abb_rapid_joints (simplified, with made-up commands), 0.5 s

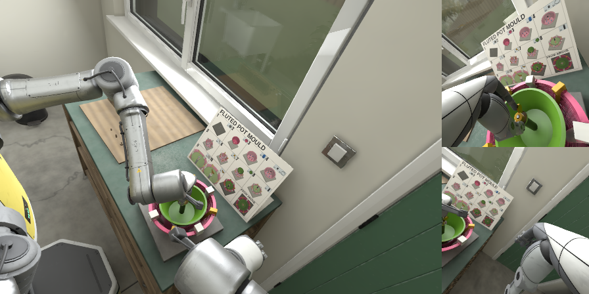R joints 60 125 -51 114 -69 56 -167, 449 -463 333, 0 0 -100, 100 0 0, 104, tips 9 -10 133, 25 112 135, 6 113 135, -11 113 131. L joints 111 7 -93 98 83 -95 145, 535 -183 151, 0 0 -100, -83 -56 0, 14, tips 15 -30 134, 16 -72 136, 7 -47 81, -11 -43 71. Torso joints 652. Base. Camera 237 -513 867, 55 46 -70, 77 -60 22
T_ROB_R: MoveAbsJ [59.5,124.5,-51.0,113.5,-69.2,55.9,-166.9], v10, fine, tool0;
T_ROB_R: g_MoveTo 103.7;
T_ROB_R: Set_thumb [8.8,-10.0,133.1];
T_ROB_R: Set_index [24.9,112.3,134.9];
T_ROB_R: Set_middle [6.5,112.7,135.3];
T_ROB_R: Set_ring [-11.4,113.1,131.3];
T_ROB_L: MoveAbsJ [111.3,7.4,-92.6,97.5,82.8,-94.5,145.3], v10, fine, tool0;
T_ROB_L: g_MoveTo 14.2;
T_ROB_L: Set_thumb [15.1,-29.5,134.1];
T_ROB_L: Set_index [16.1,-72.4,135.6];
T_ROB_L: Set_middle [6.6,-47.4,80.5];
T_ROB_L: Set_ring [-10.8,-43.5,71.5];
Set_torso [652.1];
Set_base [0.0,0.0,0.0];

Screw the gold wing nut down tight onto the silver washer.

T_ROB_R: Set_thumb [8.8,-9.9,133.1];
T_ROB_R: Set_middle [6.5,112.7,135.4];
T_ROB_L: MoveAbsJ [110.7,10.9,-94.0,103.8,74.9,-89.0,136.4], v60, fine, tool0;
T_ROB_L: g_MoveTo 14.9;
T_ROB_L: Set_thumb [15.5,-28.6,134.8];
T_ROB_L: Set_index [15.7,-72.4,135.5];
T_ROB_L: Set_middle [6.5,-47.5,80.6];
T_ROB_L: Set_ring [-10.8,-43.5,71.9];
Set_base [-0.1,0.0,0.0];
